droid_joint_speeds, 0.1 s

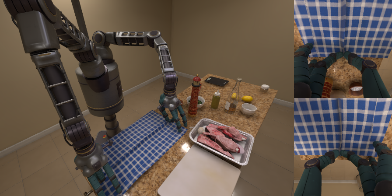R joints 80 35 3 111 -23 15 -12, 162 -750 941, 0 1 -100, 71 -70 0, 0, tips 0 -29 230, 37 125 232, 0 0 231, -37 124 232. L joints -8 91 46 79 -83 67 41, 582 -314 942, 0 1 -100, -71 70 1, 0, tips 0 17 232, 37 -125 232, 0 -10 235, -37 -125 232. Torso joints 324. Camera 466 -1155 1679, -4 84 -53, 100 1 -6

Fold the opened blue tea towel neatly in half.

[0.05, -0.22, 0.08, 0.08, 0.06, 0.15, -0.06, 1.00, 0.000, 0.000, 0.000, 0.000, 0.000, 0.000, 0.000, 0.000, 0.000, 0.000, 0.000, 0.000, -0.03, -0.15, 0.05, 0.10, 0.11, 0.07, 0.02, 1.00, 0.000, 0.000, 0.000, 0.000, 0.000, 0.000, 0.000, 0.000, 0.000, 0.000, 0.000, 0.000, 0.001]
